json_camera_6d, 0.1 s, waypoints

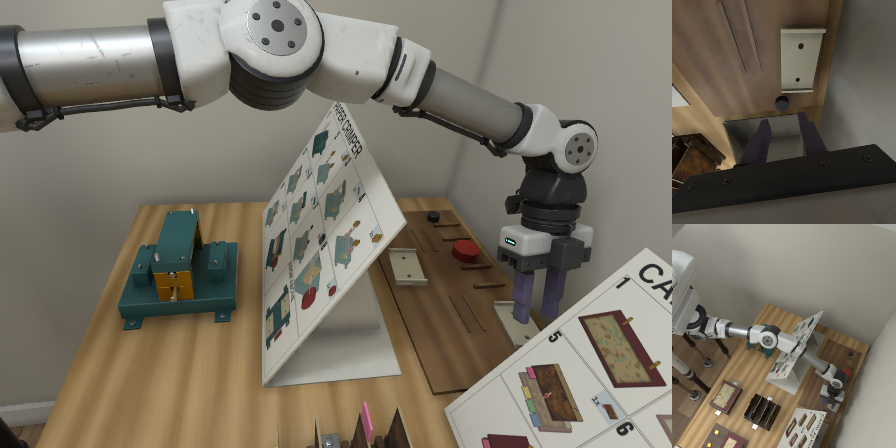R 278 120 541, 1 96 26, 95 -9 28, 38. Base. Camera 480, 7 -82 -57
{"arm": {"position": [0.278, 0.120, 0.541], "rotation": [-0.297, -0.249, 0.922, 0.955, -0.091, 0.283], "gripper": 0.038}, "base": [0.000, 0.000, 0.000]}

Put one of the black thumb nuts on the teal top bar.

{"arm": {"position": [0.277, 0.119, 0.540], "rotation": [-0.284, -0.246, 0.927, 0.959, -0.086, 0.271], "gripper": 0.038}, "base": [0.000, -0.001, 0.000]}
